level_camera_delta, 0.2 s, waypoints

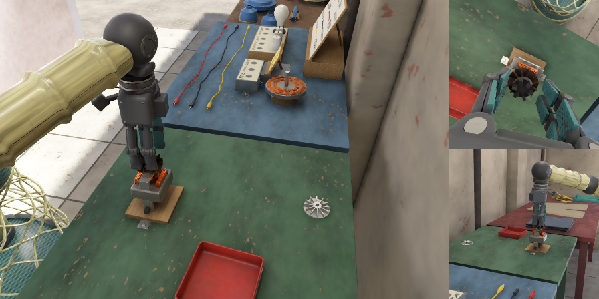R -155 457 564, -1 100 -1, 9 1 100, 58. Camera 1389, 0 63 78, 100 0 0

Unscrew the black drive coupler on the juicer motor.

R500499499500552500500
